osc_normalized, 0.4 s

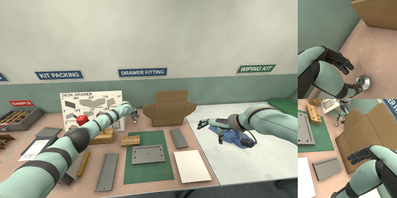R 409 -266 228, 0 0 -100, 76 65 0, 81, tips 13 -10 103, 18 89 104, 3 90 105. L 673 137 47, -1 0 -100, -99 15 1, 30, tips 13 -18 104, 20 -61 106, 6 -61 106. Base. Camera 125 2 631, 81 3 -59, 3 -100 0

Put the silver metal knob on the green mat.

[0.000, 0.000, 0.000, 0.000, 0.000, 0.000, -1.00, 0.000, 0.000, 0.000, 0.000, 0.000, 0.000, 0.000, 0.000, 0.000, 0.003, 0.000, -0.129, 0.000, 0.000, 0.000, 0.24, 0.000, 0.000, 0.000, 0.000, 0.000, 0.000, 0.000, 0.000, 0.000, 0.000, 0.000, 0.000]
